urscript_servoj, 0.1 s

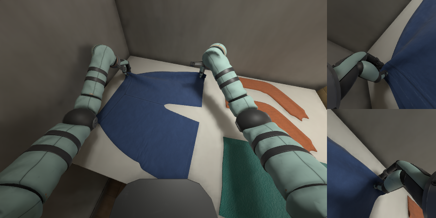R joints 68 26 -16 65 43 -95 66, 732 -222 795, 0 0 -100, 96 -28 0, 1, tips 14 26 105, 18 39 104, 4 40 105. L joints 69 20 2 55 49 -85 15, 746 216 787, 0 0 -100, -96 28 0, 0, tips 16 -36 102, 18 -50 105, 3 -47 105. Torso joints 139. Base. Head 0 42. Camera 215 0 1231, 53 0 -85, 0 -100 0
servoj([1.1860, 0.4506, -0.2787, 1.1373, 0.7449, -1.6666, 1.1551]) # right
rq_move(253) # right
set_thumb([0.014, 0.026, 0.105]) # right
set_index([0.018, 0.039, 0.104]) # right
set_middle([0.004, 0.040, 0.105]) # right
servoj([1.2085, 0.3570, 0.0421, 0.9676, 0.8494, -1.4920, 0.2563]) # left
rq_move(254) # left
set_thumb([0.016, -0.036, 0.102]) # left
set_index([0.018, -0.050, 0.105]) # left
set_middle([0.003, -0.047, 0.105]) # left
set_torso([0.139])
set_base([0.000, 0.000, 0.0000])
set_head([-0.0010, 0.7317])

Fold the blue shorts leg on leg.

servoj([1.1932, 0.4520, -0.2635, 1.1593, 0.7616, -1.7098, 1.1641]) # right
set_thumb([0.016, 0.059, 0.089]) # right
set_index([0.014, 0.019, 0.092]) # right
set_middle([0.004, 0.031, 0.100]) # right
servoj([1.2115, 0.3605, 0.0493, 0.9879, 0.8608, -1.5259, 0.2719]) # left
rq_move(255) # left
set_thumb([0.016, -0.057, 0.091]) # left
set_index([0.016, -0.030, 0.096]) # left
set_middle([0.004, -0.038, 0.100]) # left
set_base([0.000, 0.000, 0.0001])
